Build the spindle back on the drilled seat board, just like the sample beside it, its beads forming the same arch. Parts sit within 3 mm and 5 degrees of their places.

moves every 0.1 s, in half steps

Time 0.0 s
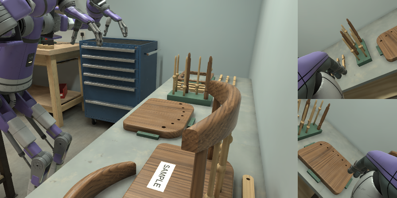C520 R442528485500600500599500485096t515488623i521606624m504606625r487607622e393506422 L457527585500600500401500514096t515512623i521394624m504394625r488393622e409513652

hold
B504499498
B513498494
B526495488
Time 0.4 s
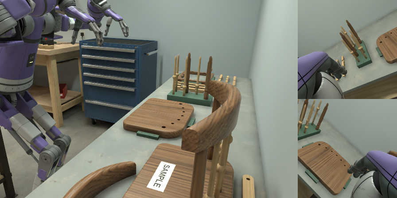C520 R444527483500600500599500484096t515488623i521606624m504606625r487607622e394506421 L460527582500600500401501516096t515512623i521394624m504394625r488393622e412513650

B538492482
B548490477
B555489473
B561487470
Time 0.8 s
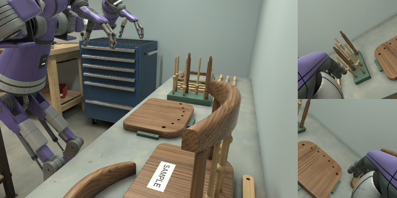C520 R461527468500600500597500477096t515488623i521606624m504606625r487607622e405506410 L484527566500600500403500523096t515512623i521394624m504394625r488393622e438513638

B560487471
B560487471
B555489473
B548490476
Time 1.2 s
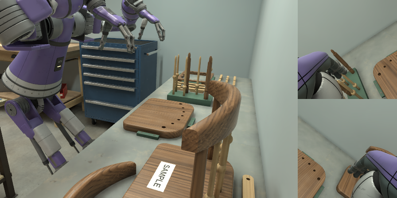C520 R479528448500600500595500469096t515488623i521606624m504606625r487607622e418506396 L510527544500600500405500531096t515512623i521394624m504394625r488393622e471513620

B539492481
B527495487
B514497493
hold
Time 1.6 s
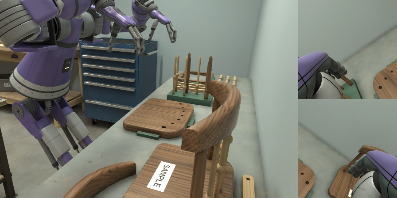C520 R486528440500600500594501466096t515488623i521606624m504606625r487607622e424506389 L520527534500600500406500534096t515512623i521394624m504394625r488393622e487513610

hold
hold
hold
hold
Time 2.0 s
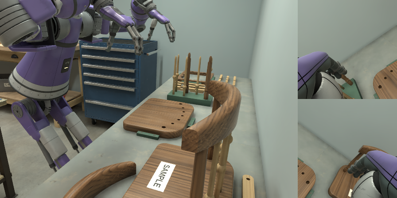C520 R485528441500600500594500466096t515488623i521606624m504606625r487607622e423506389 L519527535500600500406500534096t515512623i521394624m504394625r488393622e486513610

hold
hold
E500501
E497511
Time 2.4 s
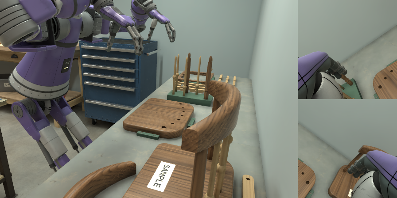C520 R485528441500600500594500466096t515488623i521606624m504606625r487607622e424506389 L519527535500600500406500534096t515512623i521394624m504394625r488393622e486513610

E494524
E493529
hold
hold
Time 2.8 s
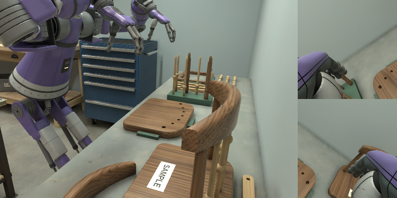C520 R485528440500600500594500466096t515488623i521606624m504606625r487607622e424506389 L520527535500600500406500534096t515512623i521394624m504394625r488393622e486513610

hold
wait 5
Lr500504501
Li501500500m501500500r500524499
Li502500500m502500500r501558481
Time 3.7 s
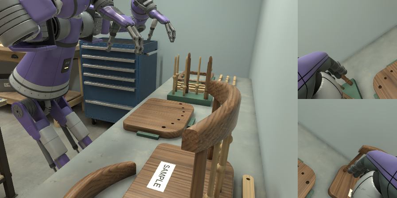C520 R485528440500600500594500466096t515488623i521606624m504606625r487607622e424506389 L520527535500600500406500534096t515512623i521394624m504394625r488396622e486513610

Li502500500r502559455
Lr503538450
hold
hold
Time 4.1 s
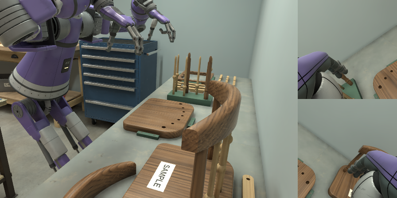C520 R485528440500600500594500466096t515488623i521606624m504606625r487607622e424506389 L520527535500600500406500534096t515512623i523394624m506394625r490460576e486513610

Lr500500494
R499500496 L504500499t500496501i501507501m500504500r500499496
R500498482 L514502499500502500500t500491501i501513501m500509500
R500494461 L529506500500504500500t500489501i500514501m500512500
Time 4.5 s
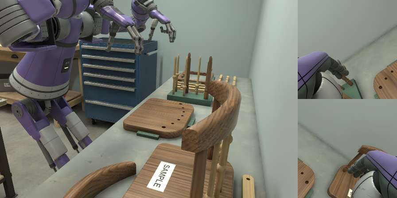C520 R485527439500600500594500466096t515488623i521606624m504606625r487607622e422506388 L521527535500600500406500535093t515508624i524402625m506398625r490460566e486513610

R501490438 L553510501500506500500t500487500i500512500m500512500
R502486420 L573514499500508500500t500488500i500511500m500512500
R500486412 L585516498500510500500t500487500i500511500m500512500
R499486408 L592518501500510498500t500486500i500511500m500512500
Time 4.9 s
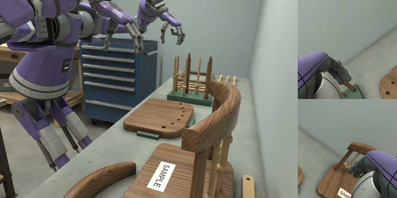C520 R485525423500600500594500466096t515488623i521606624m504606625r487607622e410508385 L536530535499600500408499540062t515493624i524417626m506414625r490460566e489516608

R501486406 L594518501500510498500t500488500i500512500m500512500
R501484408498502498500 L596518500500512498500t500490500i500512500m500512500
R502486412 L594518501500512498500t500491500i500506500m500511500
R502488420 L594518501500510498500t500492500i500504500m500505500e529502461
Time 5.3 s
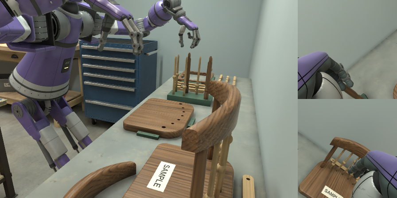C520 R486521403500600500594500465096t515488623i521606624m504606625r487607622e401509385 L556534535499600500412500548034t515479624i524431626m506429625r490460566e495519601

R499490439 L594516501500510498500t500497500m500504500
R500494459 L596516500500510498500t500501500m500501500
R500498482 L588516500500510498500t500495499i499504499m500505499r500500499
L575512498500508498500t499500500i500501500m501500500r500501500
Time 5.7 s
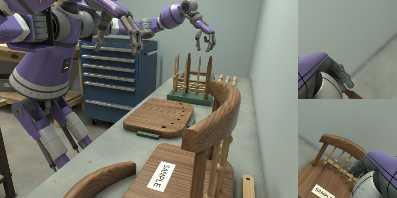C520 R486520393500600500594500465096t515488623i521606624m504606625r487607622e399509385 L576538536499600500416499555028t515475624i524433625m506432625r490460566e502519590

R498498500500502500500 L553508499500506498500t500494499i500503499m500502499r500500499
L531504500502504498500t500501500i500498500m500499500r500500501
R500500502 L515500501
hold
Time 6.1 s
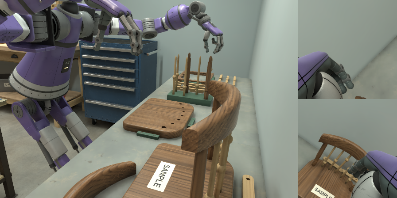C520 R485520393500600500593500464096t515488623i521606624m504606625r487607622e399509385 L584539536499600500418499558025t515473624i523433625m506433625r490460566e505518583

hold
L497510495
L494524491500502500500r500500499
L494538493
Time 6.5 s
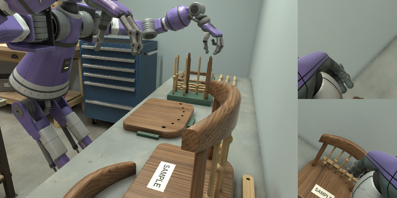C520 R486520393500600500593500464096t515488623i521606624m504606625r487607622e399509385 L584542535500600500419500558026t515474624i523433625m506433625r490460567e505519583

L497544496
L500538498
L500528500
L500516500
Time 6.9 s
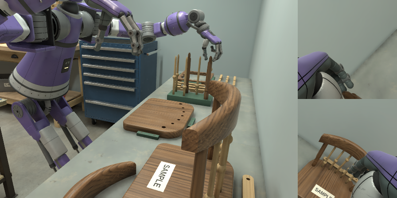C520 R486520393500600500593500464096t515488623i521606624m504606625r487607622e399509385 L583549534500600500419500558026t515474624i523433625m506433625r490460566e503523585

hold
L500500500
hold
Lt500498500i500502500m500502500
Lt500496500i500504500m500504500
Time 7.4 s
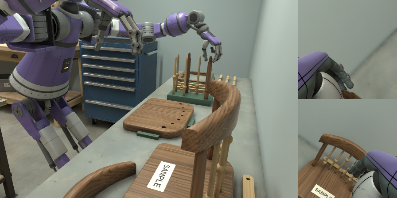C520 R486520393500600500593500464096t515488623i521606624m504606625r487607622e399509385 L583550534500600500419500558025t515473624i523434625m506434625r490460566e503523585

hold
Lt500497500i500504500m500504500
Lt500497500i500504500m500504500
Lt500497500i500504500m500504500
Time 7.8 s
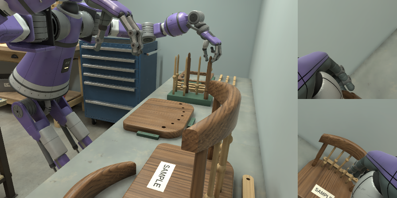C520 R486520393500600500593500464096t515488623i521606624m504606625r487607622e399509385 L583550534500600500419500558016t515469624i523438625m506438625r490460566e503523585

Lt500497500i500504500m500504500
Lt500497500i500504500m500504500
Lt500497500i500504500m500504500
Lt500501500i500505500m501500500
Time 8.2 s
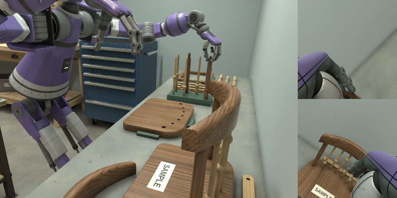C520 R486520393500600500593500464096t515488623i521606624m504606625r487607622e399509385 L583550534500600500419500558009t515467624i523443625m506443625r490460566e503523585

Li500505500m500499500
Li500505500
Lt500496499i500500499m500502499
Lt500492498i499502498m500504498r500500498
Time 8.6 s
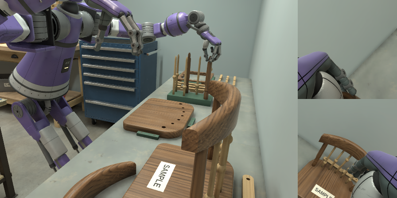C520 R486520393500600500593500464096t515488623i521606624m504606625r487607622e399509385 L583550534500600500419500558008t515467624i524447625m506442625r490460566e503523585

L500498500t500495499i500500499m500503499r500500497
L500484500t500495499m500503499r500500497
L500468500t500495499i500502500m500504499r500500497
L500458500t500494499r500500497
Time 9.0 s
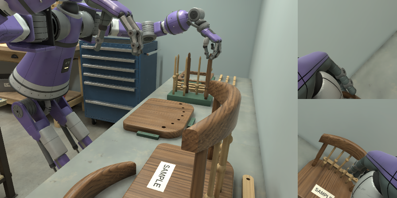C520 R486520393500600500593500464096t515488623i521606624m504606625r487607622e399509385 L583546534500600500419500558006t515466624i524447625m507442625r490460562e504522584

L500454498i499503499r500500497
L497464495t500493498m499505498r500500497e504478497
L494480489t500492498m499506498
L488490484t500491497i499503499r500499498
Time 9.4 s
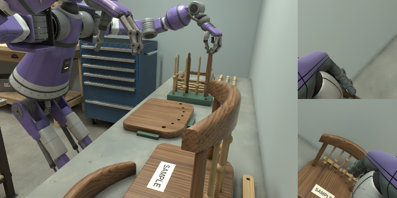C520 R486520393500600500593500464096t515488623i521606624m504606625r487607622e400509385 L582539533500600500419500558005t515466624i523448625m506443625r490460558e505518583

L482492475
L477494466m500506497r500499498
L470496455r500499499
L462498445
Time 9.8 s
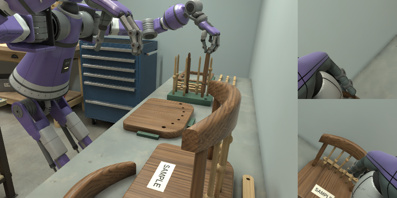C520 R486520393500600500593500464096t515488623i521606624m504606625r487607622e400509385 L577538525500600500419500558005t515465624i523448625m506443625r490458557e505519583

L453498434r500499499
L447498425
L445500422
L442500420e508502472
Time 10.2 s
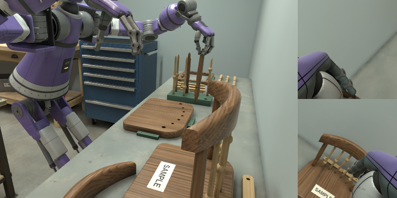C520 R486520393500600500593500464096t515488623i521606624m504606625r487607622e400509385 L566538508500600500419500558005t515465624i523448625m506443625r490457556e506520579

L439500415e509496467
L439498413
L436500411
L436498411
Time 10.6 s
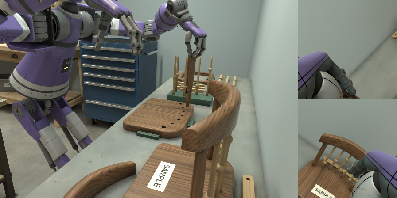C520 R486520393500600500593500464096t515488623i521606624m504606625r487607622e399509385 L552538489500600500419500558005t515465624i523448625m506443625r490457556e509520570

L439498413
L438500411
L439500413
L440500417e502488430
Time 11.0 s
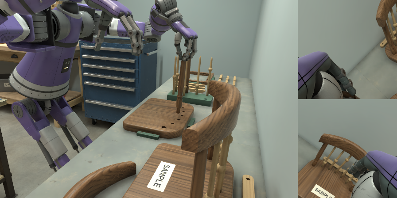C520 R486520393500600500593500464096t515488623i521606624m504606625r487607622e399509385 L539538470500600500419500558005t515465624i523448625m506443625r490457556e510520555

L446500426
L451500433
L456502438
L462502447t499491497i500502499
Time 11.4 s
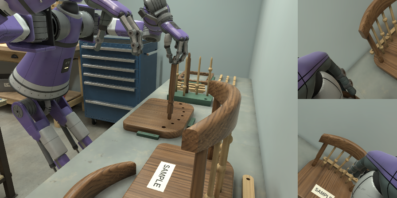C520 R486520393500600500593500464096t515488623i521606624m504606625r487607622e399509385 L528538455500600500419500558005t515465624i523448625m506443625r490457556e510518541

L471504457
L479506468
L485506477
L490508484
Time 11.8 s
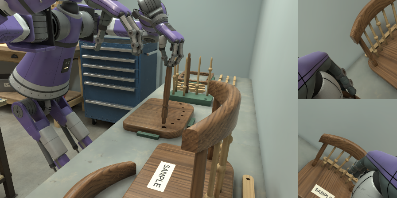C520 R486520393500600500593500464096t515488623i521606624m504606625r487607622e399509385 L524540448500600500419500558005t515465624i524448625m506443625r490457556e508518534

L494510489
L497506495
L498502498
hold
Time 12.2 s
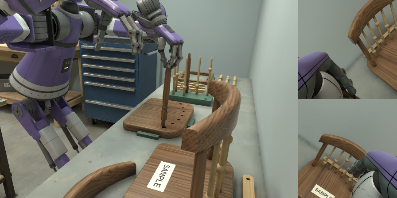C520 R486520393500600500593500464096t515488623i521606624m504606625r487607622e399509385 L523541447500600500419500558005t515465624i524448625m506443625r490457556e508519532

Lt499492498i499501500m500507497
Lr499501501
Lm500505498
Li500502499
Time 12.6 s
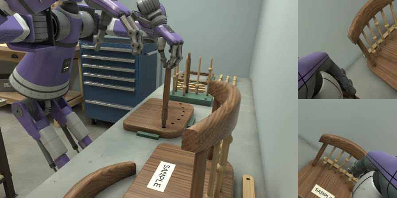C520 R486520393500600500593500464096t515488623i521606624m504606625r487607622e399509385 L523541447500600500419500558006t515465624i523447625m507443626r489458556e508519532

Lr500501500
Lm499506497
hold
hold
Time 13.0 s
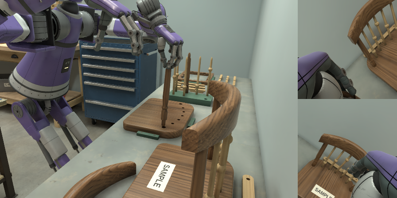C520 R486520393500600500593500464096t515488623i521606624m504606625r487607622e399509385 L523541447500600500419500558005t515465624i524448625m506443626r489459556e508519532

hold
hold
hold
hold
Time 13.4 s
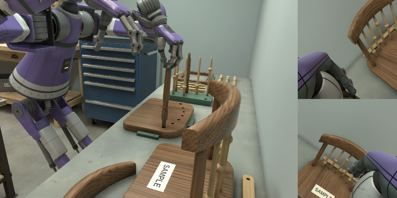C520 R486520393500600500593500464096t515488623i521606624m504606625r487607622e399509385 L523541447500600500419500558005t515465624i524448625m506443625r489459556e508519532

hold
hold
L500504500
L502508500
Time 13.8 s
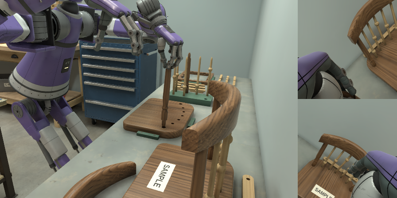C520 R486520393500600500593500464096t515488623i521606624m504606625r487607622e399509385 L523541447500600500419500558005t515465624i524448625m506443625r489459556e508519532

L502510500
L502510500
L500512500
L500512500
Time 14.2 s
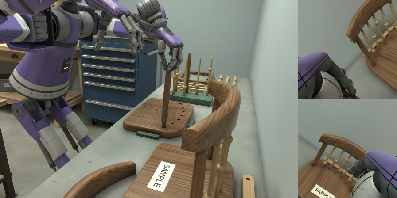C520 R486520393500600500593500464096t515488623i521606624m504606625r487607622e399509385 L524543447500600500419500558005t515465624i524448625m506443625r489459556e508520533

L500512500
Lr500501501
Lm500503499
hold
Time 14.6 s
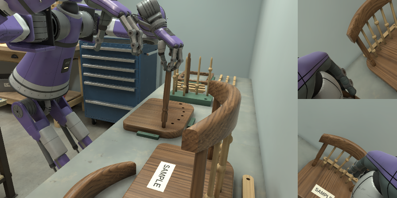C520 R486520393500600500593500464096t515488623i521606624m504606625r487607622e399509385 L524543447500600500419500558005t515465624i524448624m506443624r489460557e508521533

L500508500r500501501
L500496500
L500484500
L500484500
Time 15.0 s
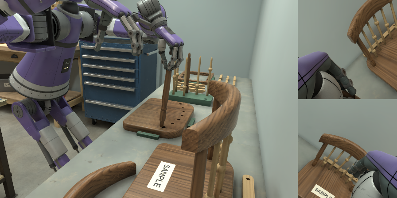C520 R486520393500600500593500464096t515488623i521606624m504606625r487607622e399509385 L524541447500600500419500558005t515465624i524448625m506442625r489461558e508520532

Le501490504
L500498502
hold
hold
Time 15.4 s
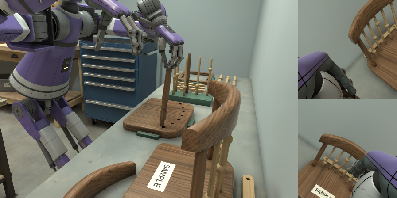C520 R486520393500600500593500464096t515488623i521606624m504606625r487607622e399508385 L524541447500600500419500558005t515465624i524448625m506442625r489461558e508518533

hold
L498500502
hold
hold
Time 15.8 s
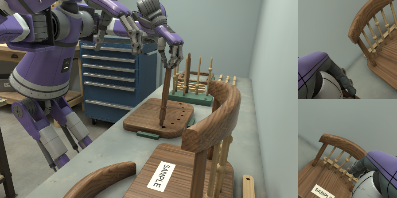C520 R486520393500600500593500464096t515488623i521606624m504606625r487607622e399508385 L524541447500600500419500558005t515465624i524448625m506442625r489461558e508518533

hold
hold
hold
hold
